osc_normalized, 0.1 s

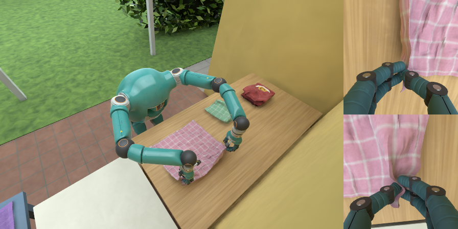R 636 -167 871, 3 0 -100, 99 -10 3, 0, tips 0 -7 146, 12 4 147, -12 4 147. L 672 156 893, 3 -1 -100, -100 -3 -3, 0, tips 0 4 146, 12 -1 146, -12 -4 147. Base. Camera 811 -430 1763, -49 42 -76, 63 77 2

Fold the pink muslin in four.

[-0.034, -0.001, 0.036, 0.002, -0.008, 0.007, 1.00, 0.000, 0.000, 0.000, 0.000, 0.000, 0.000, 0.000, 0.000, 0.000, -0.047, 0.002, 0.037, 0.001, -0.009, -0.001, 1.00, 0.000, 0.000, 0.000, 0.000, 0.000, 0.000, 0.000, 0.000, 0.000, 0.000, 0.000, 0.000]
